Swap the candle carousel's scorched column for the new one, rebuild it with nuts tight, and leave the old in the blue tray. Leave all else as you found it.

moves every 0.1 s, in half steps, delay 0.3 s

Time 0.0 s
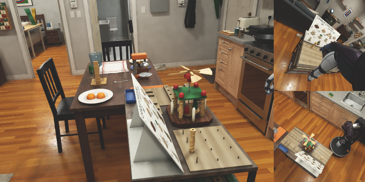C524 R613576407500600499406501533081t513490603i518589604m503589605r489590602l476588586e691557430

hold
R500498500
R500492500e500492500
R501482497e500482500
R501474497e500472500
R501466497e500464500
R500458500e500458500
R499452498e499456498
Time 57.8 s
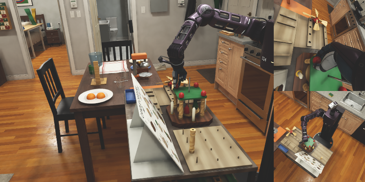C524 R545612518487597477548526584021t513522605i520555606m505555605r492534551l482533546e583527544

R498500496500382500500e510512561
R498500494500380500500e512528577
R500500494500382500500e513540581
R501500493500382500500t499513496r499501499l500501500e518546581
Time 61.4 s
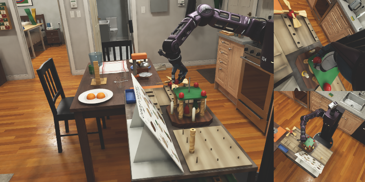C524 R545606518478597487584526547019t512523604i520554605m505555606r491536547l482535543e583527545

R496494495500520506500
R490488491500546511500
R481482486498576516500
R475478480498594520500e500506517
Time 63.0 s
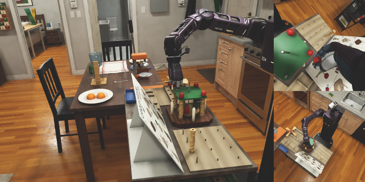C524 R540600492491591541518542411019t513523604i520554605m505555605r491536547l482535543e581532539

R548534405490526502500e499520451
R543552415488524503500
R532578440484522504500t501510498i500496499e494548470
R521596466484516504500t501511497e491570495
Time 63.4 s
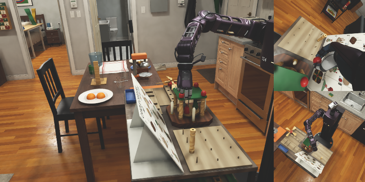C524 R550604469505593537486537408019t513523604i520554605m505555605r491536547l482535543e580533529

R510610487483512505500e490590513
R504610498483508507500i499495499
R502600504485508506500e499580513
R502582504489506505500e503574514
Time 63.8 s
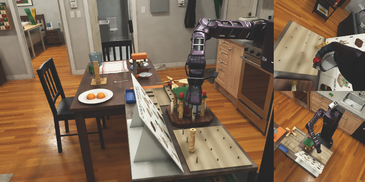C524 R557618455508596528472529408019t513523604i520554605m505555605r491536547l482535543e580543522

R503556501e506560515
R501538502496502502500t501509498i499496499m499494498e505542507
R500526500t501508498i499497499m499495498e504526498
R502520499t501507498e504516498
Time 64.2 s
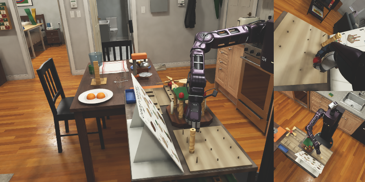C524 R557637455507598518466520408018t513523604i520554605m505555605r491536547l482535543e579559525

R502512499m500495498
R502504499t500507498
hold
hold
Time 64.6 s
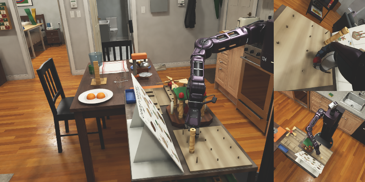C524 R557645455507598516465517408019t514523604i520554605m505555605r491536547l482535543e580566525

Rt500504499i500499499m500498499
Rt501500500i500501500m499500500
Rt500498500i500502500m500502500
Rt500496500i500504500m500504500
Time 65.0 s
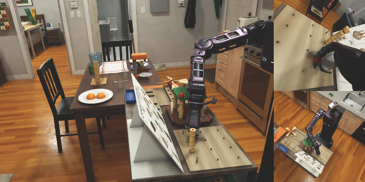C524 R557646455506599516465517408019t514523604i520554605m505555605r491536547l482535543e580566525

Rt499493500i500508500m501507500r500500501l500500501
Rt499495500i500506500r500498505l501498504
Ri500504500r500499503l500499503
Rr500498505l501498505
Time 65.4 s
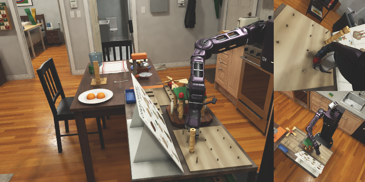C524 R557646455506599516465517408025t514520604i520557605m504558605r491536547l482535543e580566525

R502486499r500499504
R502466499
R502438504504512498500
R499414509509534494500r500500501l500500501
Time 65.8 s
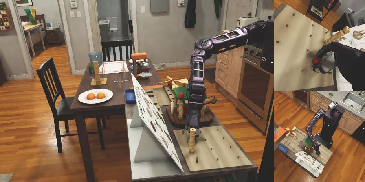C524 R557646455506599516465517408034t513516604i520562605m505562605r491534552l482533547e580566525

R498396516511554491500e492416507
R498386520513566488500e497408503
R500384526514570486500e504408509
R505382535514576486500e508408510
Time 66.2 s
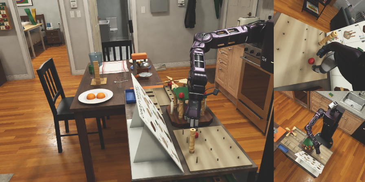C524 R557632457511598518452521415034t513516604i520562605m505563605r491534555l482533549e579558527

R520396550513578488500e512414525
R538420573509582490500e517418547
R554446590504580494500
R565468601503576497500
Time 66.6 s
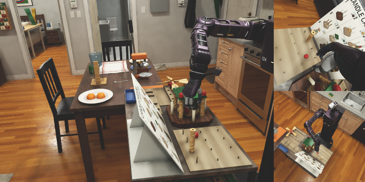C524 R557609463529594516420533450034t513516604i520562605m505563605r491534555l482533550e579540529

R571484605501572497500
R572490607501570497500
R560492610502572499500e534462579
R539492616502578499500e545452573
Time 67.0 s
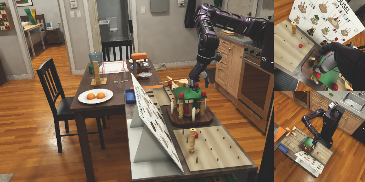C524 R568599480537593500407537499034t513516604i520562605m505563605r491534555l482533550e583525542

R511494618503582501500e545466573
R483494617503584501500e541488574
R473508597508590503500
R478528563512602504500e497496488
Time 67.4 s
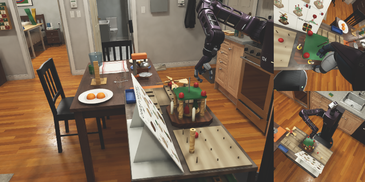C524 R578597503531593482419536545034t513516604i520562605m505563605r491534555l482533550e590517558

R489540531515598505500e480492452
R497536508513580505500e477498449
R503524501510552503500
R503512501505524502500
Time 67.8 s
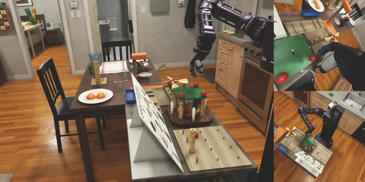C524 R573599519516594471455533583034t513516604i520562605m505563605r491534555l482533550e595516567

hold
hold
hold
hold
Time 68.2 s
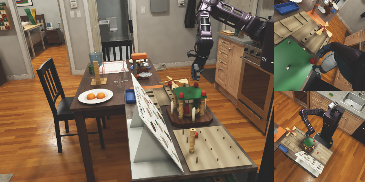C524 R572605521502597474491526596034t513516604i520562605m505563605r491534555l482533550e591516559

hold
hold
R503514497
R503528497
R501534497
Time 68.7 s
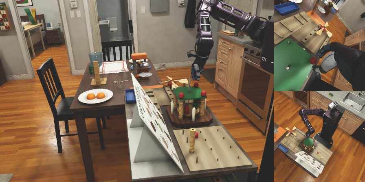C524 R572605521502597474491526596034t513516604i520562605m505563605r491534555l482533550e591516559

R501530497
R501520497
hold
hold
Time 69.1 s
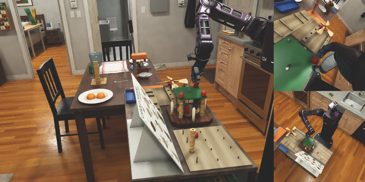C524 R572609520502597474491526596034t513516604i520562605m505563605r491534555l482533550e589519558

hold
Rt500505500i500495500m500495500
hold
Rm500495500
Rt500504500i500495500m500495500
